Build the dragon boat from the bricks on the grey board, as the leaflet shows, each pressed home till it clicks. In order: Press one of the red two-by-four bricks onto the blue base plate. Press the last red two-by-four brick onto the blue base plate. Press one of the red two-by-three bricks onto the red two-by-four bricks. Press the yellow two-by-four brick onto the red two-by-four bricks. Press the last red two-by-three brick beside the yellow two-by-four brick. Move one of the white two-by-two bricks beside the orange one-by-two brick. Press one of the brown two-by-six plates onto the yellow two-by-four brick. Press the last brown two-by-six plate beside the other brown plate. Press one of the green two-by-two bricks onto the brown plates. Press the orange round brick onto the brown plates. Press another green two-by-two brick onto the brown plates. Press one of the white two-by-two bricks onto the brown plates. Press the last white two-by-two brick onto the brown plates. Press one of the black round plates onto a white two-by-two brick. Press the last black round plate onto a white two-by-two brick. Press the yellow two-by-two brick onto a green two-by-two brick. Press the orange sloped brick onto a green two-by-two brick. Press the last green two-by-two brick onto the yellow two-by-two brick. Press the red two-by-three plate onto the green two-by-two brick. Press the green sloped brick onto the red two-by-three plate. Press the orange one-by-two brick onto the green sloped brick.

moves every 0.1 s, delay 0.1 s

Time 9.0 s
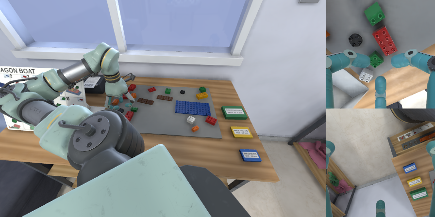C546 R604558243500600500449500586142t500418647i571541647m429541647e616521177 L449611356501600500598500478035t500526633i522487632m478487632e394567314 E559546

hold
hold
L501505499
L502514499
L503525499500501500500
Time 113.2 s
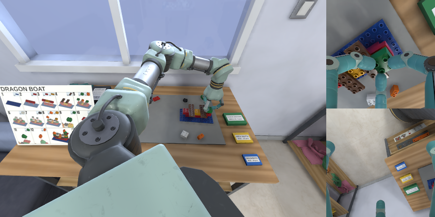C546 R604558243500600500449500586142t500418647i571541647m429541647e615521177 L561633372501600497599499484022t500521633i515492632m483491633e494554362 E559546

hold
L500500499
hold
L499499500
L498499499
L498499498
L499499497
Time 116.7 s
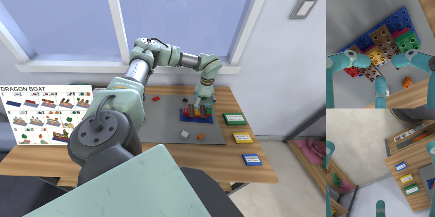C546 R604558243500600500449500586142t500418647i571541647m429541647e615521177 L547629375501600497599498485035t500526633i522488633m478488632e481552364 E559546

L435500511501496501500
L435500511501496501500
L435501511501496501500
L435502512500496501500
L434503512500496501500
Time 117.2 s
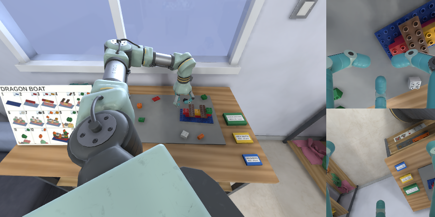C546 R604558243500600500449500586142t500418647i571541647m429541647e615521177 L520630380501600498600499491035t500526633i522488633m478488632e456553362 E559546

L435504512501496501500
L435505512501496500500
L435505511501497500500
L435506511501497500500
L436507511501496501500
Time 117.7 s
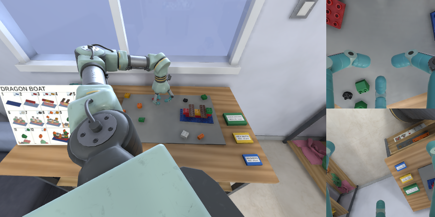C546 R604558243500600500449500586142t500418647i571541647m429541647e615521177 L492633386501600499600499497035t500526633i522488633m478488632e434555355 E559546

L437508512501496501500e467507478
L439508512501496501500
L445508510
L453509508501497500500
L466514505
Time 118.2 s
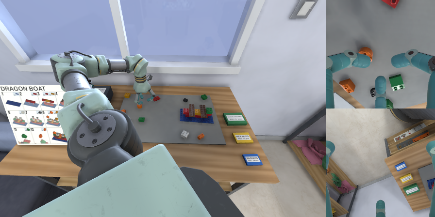C546 R604557243500600500449500586142t500418647i571541647m429541647e615521177 L467636391500600500600500502035t500526633i522488633m478488632e418557345 E559546

L478519503
L489521501
L495519500
L498512499
hold
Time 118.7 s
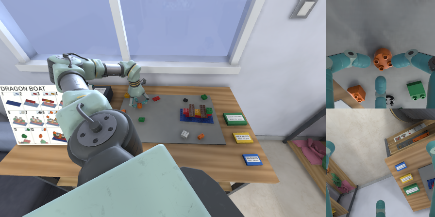C546 R604557243500600500449500586142t500418647i571541647m429541647e615521177 L459645393500600500600500503035t500526633i522488633m478488632e416558344 E559546

L500499498500500500500
hold
L500498499
hold
Lt500495500i496502500m503502500
Lt500494500m504502500
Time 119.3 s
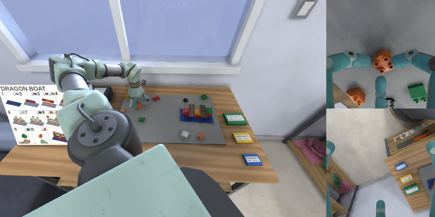C546 R604557243500600500449500586142t500418647i571541647m429541647e615521177 L459646393500600500600500503035t500526633i522488633m478488632e417558344 E559546

Lt500494500i496502500m504502500
Lt500496500i496503500m504502500
Lt500497500i496503500m504502500
Lt500497500i496503500m504502500
Lt500501499i499500499m501500499
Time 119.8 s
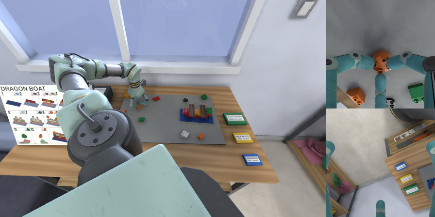C546 R604557243500600500449500586142t500418647i571541647m429541647e615521177 L459646393500600500600500503022t500519633i517491633m483490633e417558344 E559546

Lt500499498i496502497m504502497
Lt500497497i493503495m506504496
Lt500497498i495503497m505503497
L500496499i495502497
L500488498
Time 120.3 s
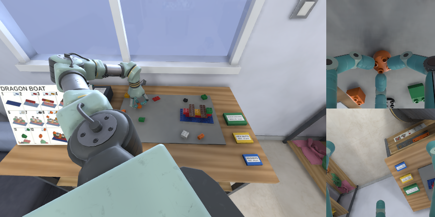C546 R604557243500600500449500586142t500418647i571541647m429541647e615521177 L459646393500600500600500503022t500519632i517491633m483491632e417558344 E559546

L501479498e496500497
L505473497e497499498
L512472496
L526475493500501500500
L540480490500502500500
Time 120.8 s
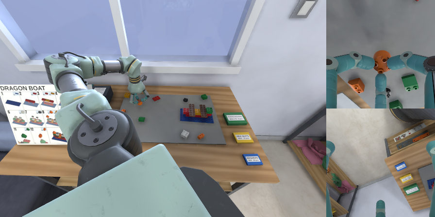C546 R604557243500600500449500586142t500418647i571541647m429541647e615521177 L463636392500600500600500503022t500519632i516491633m483491632e416557343 E559546

L553483487
L560484486500503500500
L563485485500503500500
L564485484500503500500
L565486483500503500500
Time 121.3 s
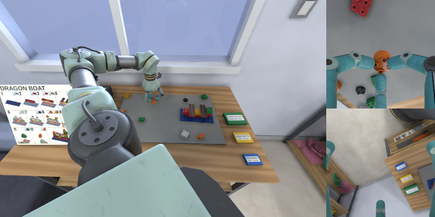C546 R604557243500600500449500586142t500418647i571541647m429541647e615521177 L484630387500600500600500499022t500519632i516491633m483491632e424555350 E559546

L565487484500503500500e548494524
Re501500501 L565489484500503500500e553491523
L565490484500503500500
L565492484500503499500
L565493484500503499500
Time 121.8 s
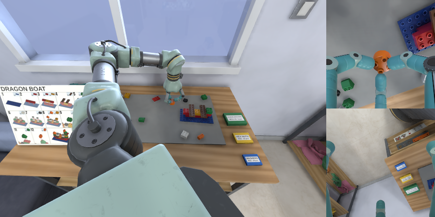C546 R604558243500600500449500586142t500418647i571541647m429541647e615521177 L512626381499600500600501495022t500519632i516491633m483491632e444553359 E559546

L564494484500503499500
L562495484500503500500
L555496486500503500500
L546499488
L532503491
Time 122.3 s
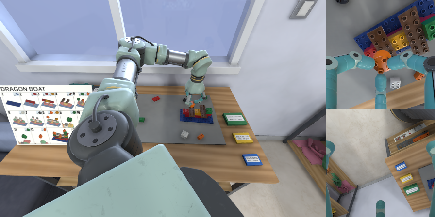C546 R604558243500600500449500586142t500418647i571541647m429541647e615521177 L538625375499600500600501491022t500519632i516491633m483491632e468551364 E559546

L520507494
L509506496
hold
hold
L500499499
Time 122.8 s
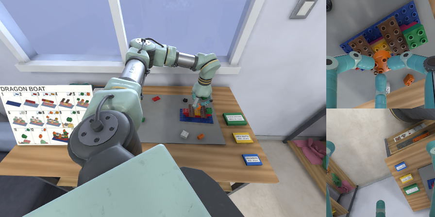C546 R604558243500600500449500586142t500418647i571541647m429541647e615521177 L546627373500600500600500490022t500519632i516491633m483491632e477553364 E559546

hold
L500499499500501500500
L500503499500502500500
L501507499500503500500
L500511499
L500511499
L500507499
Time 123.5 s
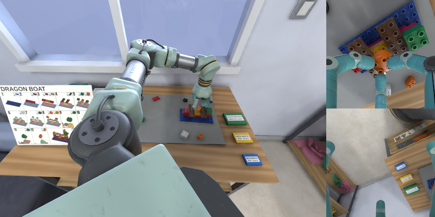C546 R604558243500600500449500586142t500418647i571541647m429541647e615521177 L546631373500600500599500488022t500519632i516491633m483491632e478554364 E559546

hold
hold
hold
L499500499
L499501499499500500500
L499503499
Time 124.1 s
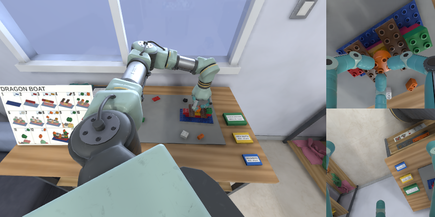C546 R604558243500600500449500586142t500418647i571541647m429541647e615521177 L546632374500600500599500487022t500519632i516491633m483491632e478555364 E559546

L499502498i495503497m505503496
L500501498
hold
L500499500
hold
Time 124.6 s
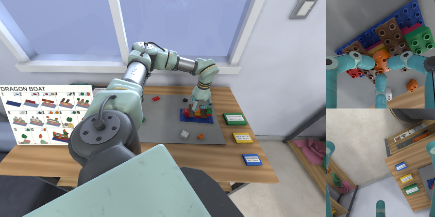C546 R604558243500600500449500586142t500418647i571541647m429541647e615521177 L546634373500600499599500487022t500520632i517491633m483491632e479556364 E559546

L499499500
L498499498
hold
L499499497
L500499498
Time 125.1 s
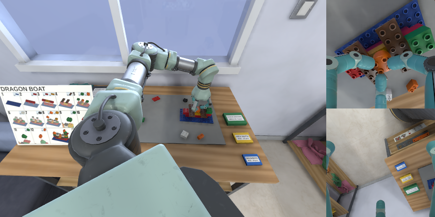C546 R604558243500600500449500586142t500418647i571541647m429541647e615521177 L546634374500600499599500488022t500520632i517491632m483491632e478556364 E559546

L501500498
L501502499
L500505499
L499507499i494504497m506504497
L499509499t500496498i494504496
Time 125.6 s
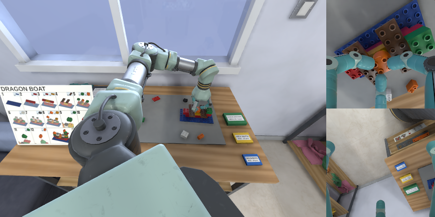C546 R604558243500600500449500586142t500418647i571541647m429541647e615521177 L546634374500600499599500488022t500520632i517491632m483491631e479556364 E559546

L499510499i493505496m507505497
L500510499
hold
Lt500495498i492504497m508504497
L500506500
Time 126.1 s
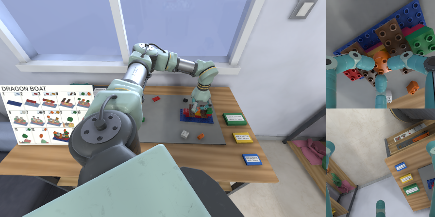C546 R604558243500600500449500586142t500418647i571541647m429541647e616522178 L547635374500600499599500488023t500520632i517491631m482491631e480557365 E559546

L499503500
L499500500
L499498500
L499498499
L499498499
